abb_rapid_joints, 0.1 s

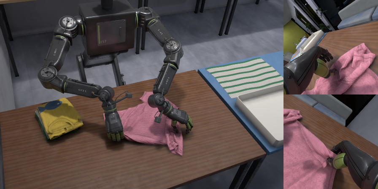R joints 69 32 -78 88 45 -67 68, 588 -107 29, -4 16 -99, 99 -9 -5, 1, tips 16 42 122, 21 58 125, 4 57 124, -13 54 121, -27 56 109. L joints 87 9 -117 56 54 -83 116, 655 199 22, 13 21 -97, -52 -82 -24, 35, tips 15 -22 125, 21 -72 125, 4 -72 125, -12 -73 122, -28 -74 110. Torso joints 334. Base. Camera 1448 -394 1138, -67 30 -68, 36 93 6
T_ROB_R: MoveAbsJ [68.7,31.8,-78.1,88.1,44.8,-66.7,68.3], vmax, fine, tool0;
T_ROB_R: g_MoveTo 0.8;
T_ROB_R: Set_thumb [16.1,41.6,122.3];
T_ROB_R: Set_index [21.0,57.9,124.9];
T_ROB_R: Set_middle [3.8,56.8,124.3];
T_ROB_R: Set_ring [-12.6,54.2,121.5];
T_ROB_R: Set_little [-27.1,56.3,109.4];
T_ROB_L: MoveAbsJ [86.9,9.4,-117.4,55.6,54.0,-83.3,116.2], vmax, fine, tool0;
T_ROB_L: g_MoveTo 35.2;
T_ROB_L: Set_thumb [14.6,-21.7,124.8];
T_ROB_L: Set_index [21.2,-71.9,125.4];
T_ROB_L: Set_middle [4.1,-72.0,125.1];
T_ROB_L: Set_ring [-12.3,-73.0,121.7];
T_ROB_L: Set_little [-27.9,-74.4,109.7];
Set_torso [334.1];
Set_base [0.0,0.0,0.0];

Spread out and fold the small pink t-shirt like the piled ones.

T_ROB_R: MoveAbsJ [68.7,31.8,-78.1,88.0,44.8,-66.7,68.3], vmax, fine, tool0;
T_ROB_R: g_MoveTo 0.4;
T_ROB_R: Set_thumb [16.2,46.3,120.8];
T_ROB_R: Set_index [20.7,54.3,123.5];
T_ROB_R: Set_middle [3.9,55.8,123.9];
T_ROB_R: Set_ring [-12.6,54.1,121.5];
T_ROB_R: Set_little [-27.2,56.7,109.4];
T_ROB_L: MoveAbsJ [86.6,9.7,-117.5,55.0,53.6,-82.3,115.5], vmax, fine, tool0;
T_ROB_L: g_MoveTo 36.0;
T_ROB_L: Set_thumb [14.9,-20.9,125.0];
T_ROB_L: Set_index [21.1,-71.3,125.3];
T_ROB_L: Set_middle [4.1,-71.3,125.0];
T_ROB_L: Set_little [-27.9,-74.6,109.7];
Set_base [0.0,0.1,0.0];
